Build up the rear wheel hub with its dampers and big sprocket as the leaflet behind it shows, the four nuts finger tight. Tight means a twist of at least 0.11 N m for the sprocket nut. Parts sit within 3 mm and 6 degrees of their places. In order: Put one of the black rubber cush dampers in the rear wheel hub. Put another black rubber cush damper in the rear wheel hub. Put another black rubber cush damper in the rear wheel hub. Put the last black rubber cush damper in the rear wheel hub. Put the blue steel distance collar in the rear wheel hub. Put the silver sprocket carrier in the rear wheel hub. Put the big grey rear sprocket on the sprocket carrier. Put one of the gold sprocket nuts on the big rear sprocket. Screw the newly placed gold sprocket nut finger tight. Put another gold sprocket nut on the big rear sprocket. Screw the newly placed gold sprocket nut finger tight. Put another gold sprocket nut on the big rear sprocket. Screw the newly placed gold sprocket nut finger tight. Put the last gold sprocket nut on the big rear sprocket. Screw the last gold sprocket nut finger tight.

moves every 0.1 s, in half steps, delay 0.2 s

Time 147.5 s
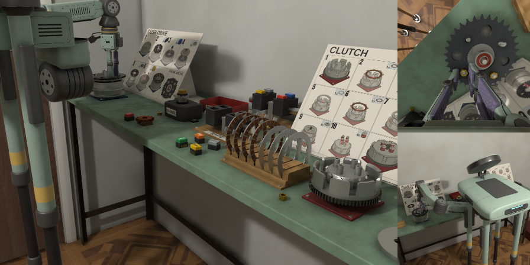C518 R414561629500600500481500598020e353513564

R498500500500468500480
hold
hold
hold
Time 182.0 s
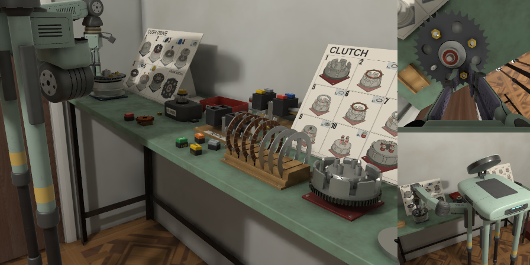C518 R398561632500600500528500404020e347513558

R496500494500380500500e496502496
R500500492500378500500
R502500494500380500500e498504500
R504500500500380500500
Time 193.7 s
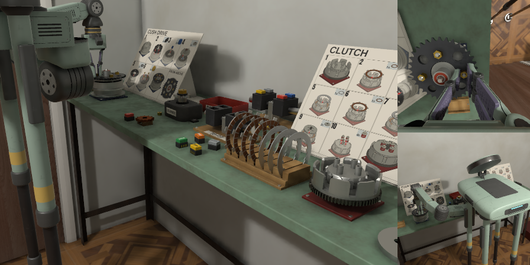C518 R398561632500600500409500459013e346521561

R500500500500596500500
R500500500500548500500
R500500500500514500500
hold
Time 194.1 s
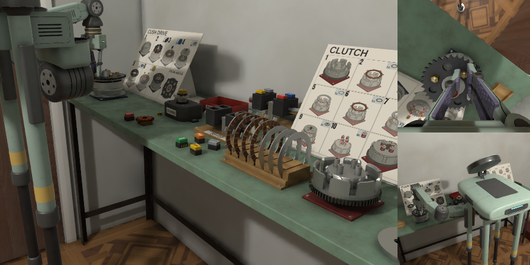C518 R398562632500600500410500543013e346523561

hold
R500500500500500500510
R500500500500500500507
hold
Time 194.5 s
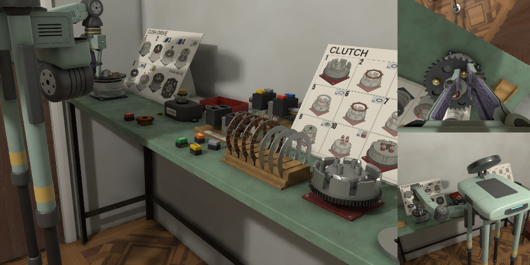C518 R398562632500600500411501545013e346523561

hold
R500500500500474500500
R500500500500426500500
R500500500500394500500
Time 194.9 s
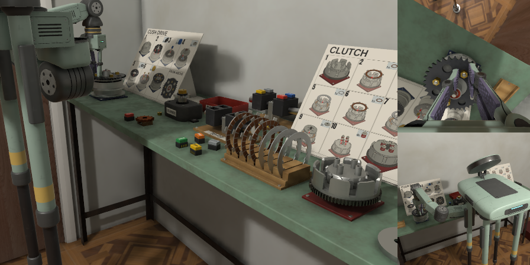C518 R398561632501600500408501539020e346522561

R500500500500382500500e504468490
R500500500500378500500
R500500500500378500500
R500500500500378500500
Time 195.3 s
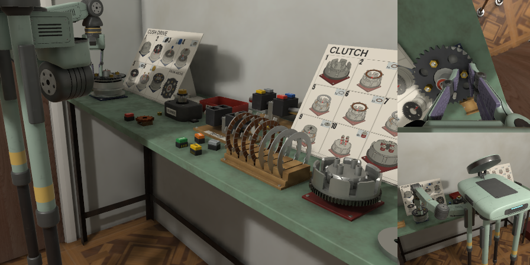C518 R398561632500600500405500470020e346518560

R498500500500382500500e502492498
R498500500500380500500
R500500500500382500500e500496498
R500500500500380500500e498504500
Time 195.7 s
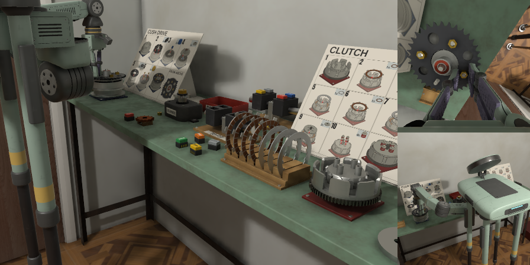C518 R398561632500600500463500407020e347513558

R500500500502380500500
R498500498500378500500e496506498
R496500494500380500500
R496502494500378500500e494508498
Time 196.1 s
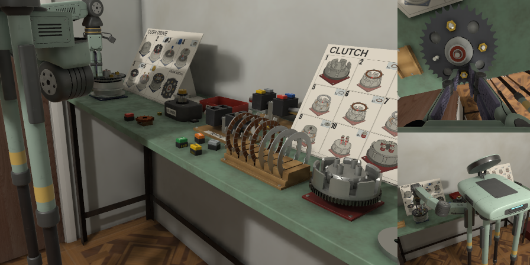C518 R398561632500600500548501412020e347512558

R500500494500378500500e496502496
R504500498500382500500e500504502
R504500502500380500500e502502504
R502500506500378500500
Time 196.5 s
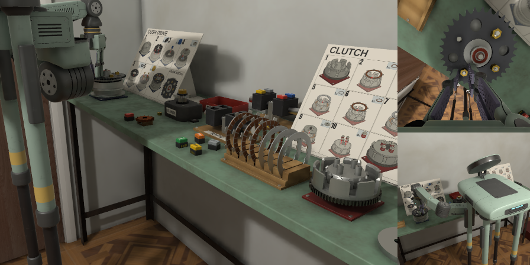C518 R397561631500600500598500481020e346513557

R498500508500378500500e504502506
R496500506500380500500e502504504
R494502504500380500500e500498498
R492500500500378500500e498500498
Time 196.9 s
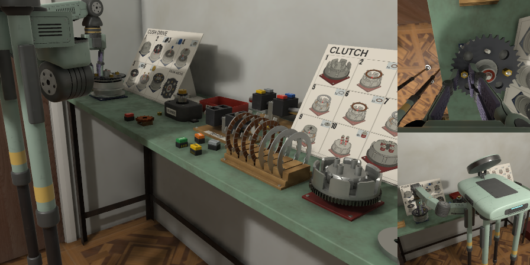C518 R398561632500600500577500564020e347513558

R496500498500378500500e498498496
R502500496500378500500e498506502
R508500498500382502500
R508500500500402500500e506488500
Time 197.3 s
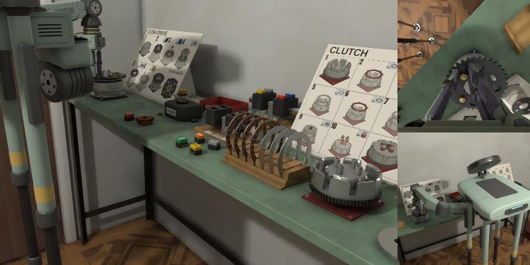C518 R397561632500600500488500599020e346513558

R504500500500434500500e502498502
R500502500500468500480
hold
hold
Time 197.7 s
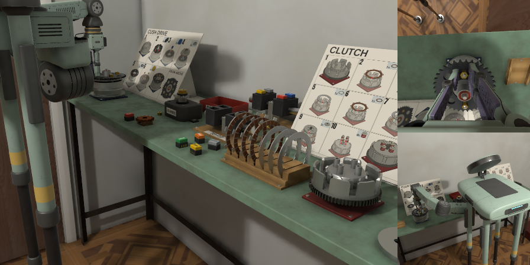C518 R398561632500600500440500580019e347513558

hold
hold
hold
hold
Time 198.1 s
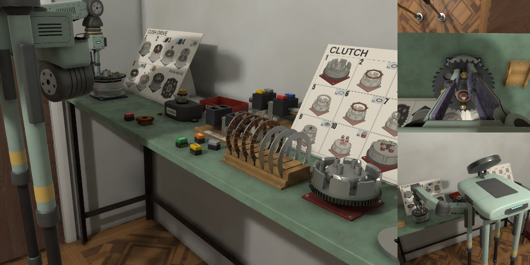C518 R398562632500600500440500580013e347512558

hold
R500500500500526500500
R500500500500574500500e494528508
R500500500500610500500
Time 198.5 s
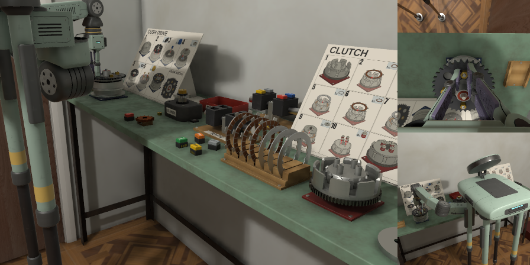C518 R398562632500600500441500581013e347512558

R500500500500620500500
R500500500500622500500
R500500500500620500500
R500500500500620500500e500500500
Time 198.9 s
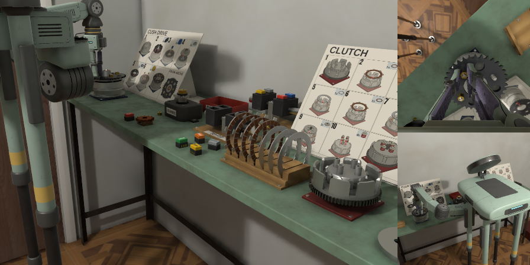C518 R398562632500600500516500599013e346518560

R500500500500622500500
R500500500500624500500
R500500500500624500500e502494500
R502500500500622500500
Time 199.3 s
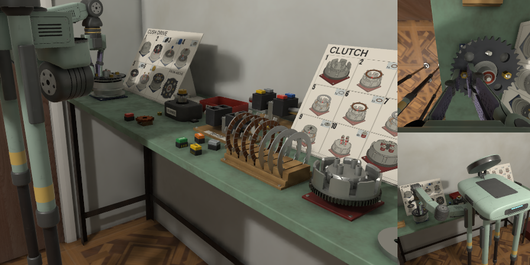C518 R397562632500600500587500550013e346520560

R502500500500624500500
R500500500500624500500e500494498
R500500500500624500500
R500500500500622500500e500502500
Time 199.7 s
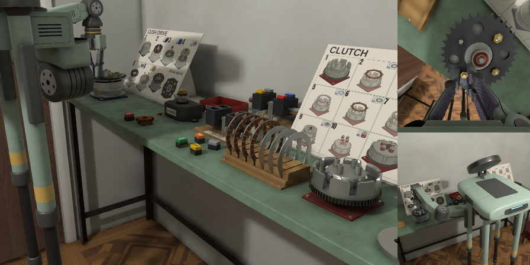C518 R398562632500600500593500464013e346522561

R500500500500622500500e500494496
R500500500500624500500
R500500500500624500500
R500500500500624500500e500496498
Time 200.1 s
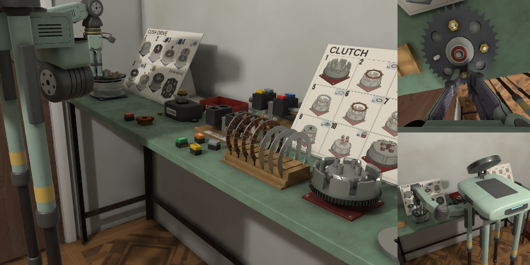C518 R398562632500600500530500405013e346520560

R500500500500624500500
R500502500500624500500e500500500
R500502500500620500500e500494498
R500502500500622500500
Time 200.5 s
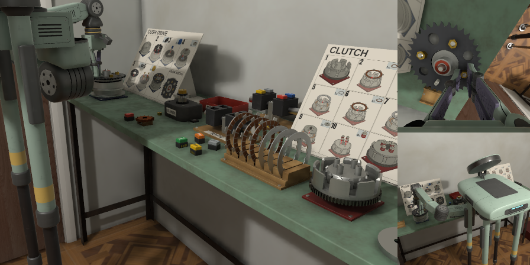C518 R398562632500600500435500424013e346521561

R500502500500622500500e500514506
R500502500500622500500e500496498
R500502500500620500500
R500502500500598500500
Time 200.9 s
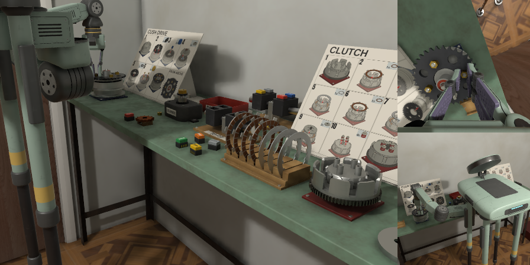C518 R398562632500600500400500491013e346522561

R500502500500550500500
R500502502500514500500
hold
hold
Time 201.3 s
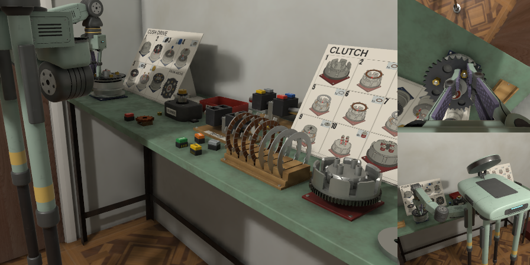C518 R398562632500600500411500545013e346523561

R500502500500500500510
R500502500500500500507
hold
hold
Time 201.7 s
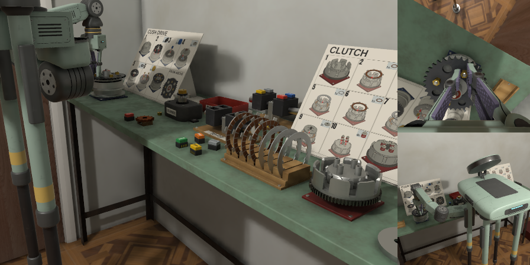C518 R398562632500600500411500545014e346523561

R500502502500474500500e502486496
R500502502500426500500
R500502500500390500500
R500502500500380500500
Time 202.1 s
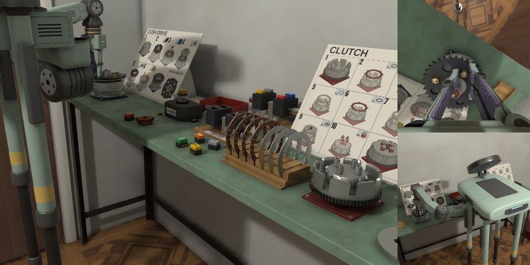C518 R398562632500600500403500523020e346520561

R500502500500376500500
R500502502500376500500
R500502502500380500500
R498502502500380500500e500494496
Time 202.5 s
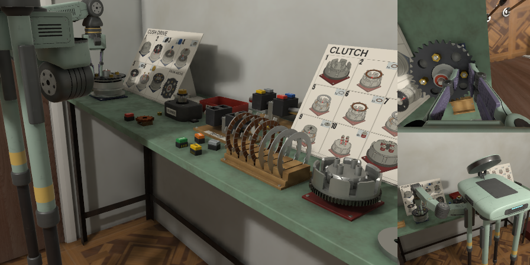C518 R398562632500600500414500448020e346516559

R498502500500400500500
R498502500500436500500
R498502500500468500480
hold
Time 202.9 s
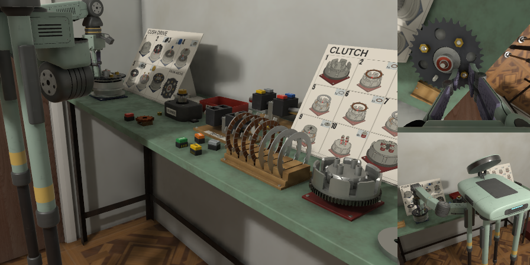C518 R398562632500600500475500403020e347513558

R500502500500498500500
hold
R500502500
hold
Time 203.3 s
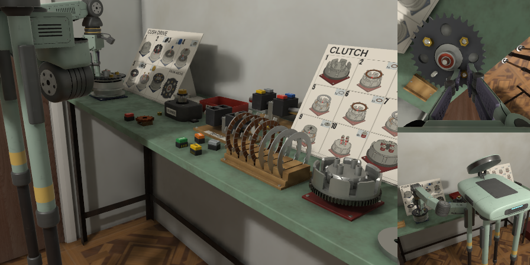C518 R398562632500600500484500401014e347512558

hold
hold
R500502500500522500500
R500502500500562500500
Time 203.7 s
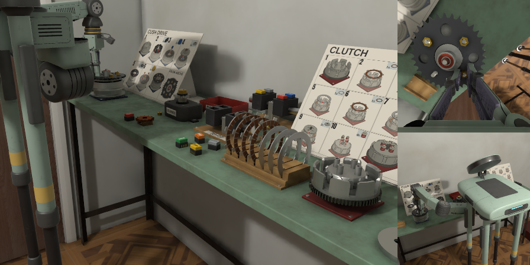C518 R398562632500600500484500401013e347512558

R502502500500592500500
R502502500500604500500
R502502498500606500500
R500502500500604500500
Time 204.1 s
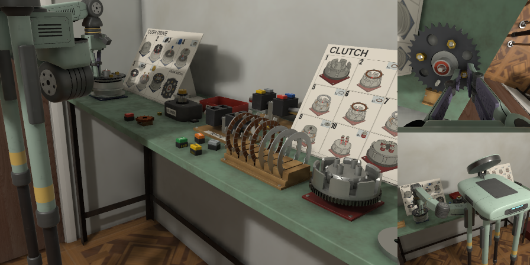C518 R398562632500600500441500420013e346515559

R500502500500604500500
R500502500500604500500
R500502500500606502500
R500502500500604502500
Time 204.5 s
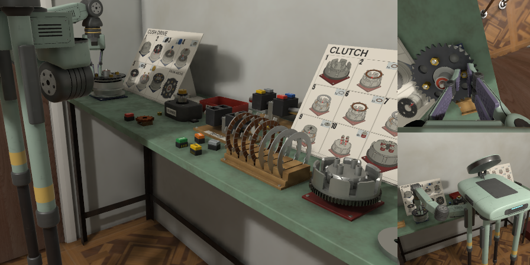C518 R398562632501600500400501490013e346522561

R500502500500582500500
R500502500500542500500
hold
hold
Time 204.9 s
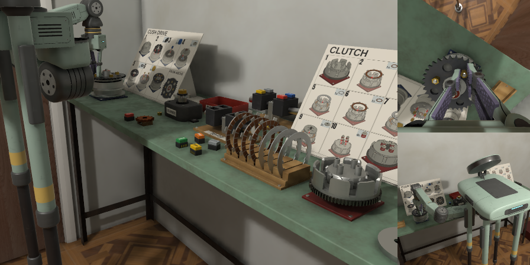C518 R398562632500600500410500543013e345525562

R500502500500500500510
R500502500500500500507
hold
hold
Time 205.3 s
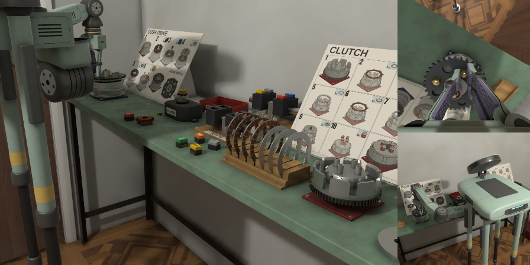C518 R398562632500600500411500545014e346525562

R500502500500492500500
R500502500500456500500
R500502502500416500500
R502502502500396500500
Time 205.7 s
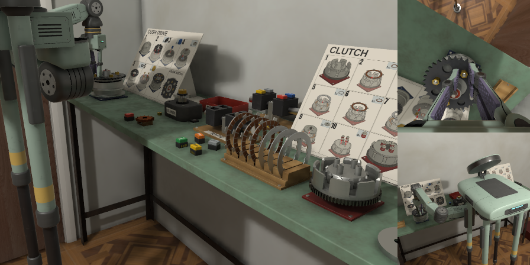C518 R398562632500600500408500540020e345525562

R502502502500392500500e502474492
R500502502500390500500
R500502500500390500500
R504502498500390500500
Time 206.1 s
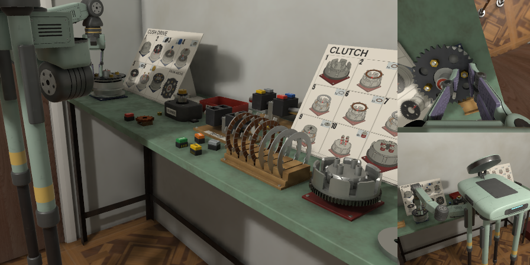C518 R398562632500600500409500458020e346520561

R508502496500396500500
R506502498500424500500
R504502500500456500480
R500502500500480500500
